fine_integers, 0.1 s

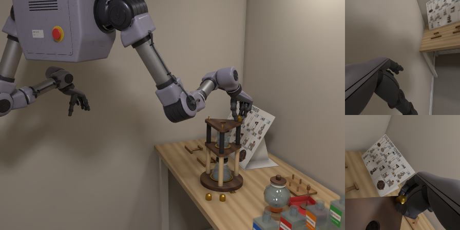R 530 -446 300, 0 0 -100, 94 -34 0, 17, tips 16 32 124, 22 65 125, 5 64 125, -12 42 56, -28 40 51. L 333 306 291, 0 -1 -100, -100 0 0, 96, tips 15 12 123, 26 -105 124, 5 -106 125, -16 -106 122, -40 -102 103. Base. Camera -827 -835 706, 85 45 -27, 47 -88 -1
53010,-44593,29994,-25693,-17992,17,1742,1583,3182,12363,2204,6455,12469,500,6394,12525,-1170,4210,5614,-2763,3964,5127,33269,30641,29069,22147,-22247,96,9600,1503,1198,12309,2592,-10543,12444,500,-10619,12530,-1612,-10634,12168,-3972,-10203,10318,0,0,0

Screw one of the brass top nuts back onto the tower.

53210,-44637,29979,-29479,-10845,16,262,1733,5079,11664,2156,5861,12221,500,5156,12086,-1158,4204,5628,-2724,3900,5151,33289,30631,29076,22141,-22247,112,9600,1500,1195,12310,2592,-10540,12445,500,-10616,12531,-1612,-10633,12168,-3972,-10201,10319,3,7,3
